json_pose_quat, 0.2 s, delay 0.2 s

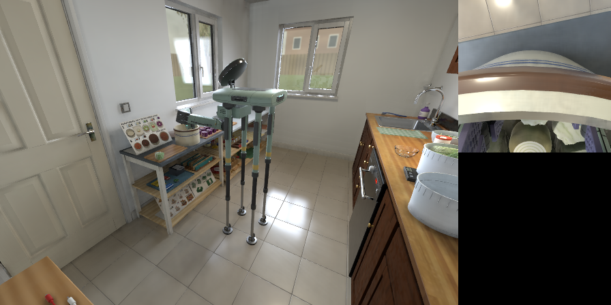R 593 12 853, -9 1 -100, 18 98 0, 59. Base. Camera -628 1330 1467, 47 -78 -41, -86 -52 -1
{"arm": {"position": [0.593, 0.012, 0.853], "rotation": [0.046, -0.091, -0.995, -0.002], "gripper": 0.059}, "base": [0.000, 0.000, 0.000]}

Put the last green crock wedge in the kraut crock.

{"arm": {"position": [0.601, 0.011, 0.946], "rotation": [0.046, -0.091, -0.995, -0.003]}}
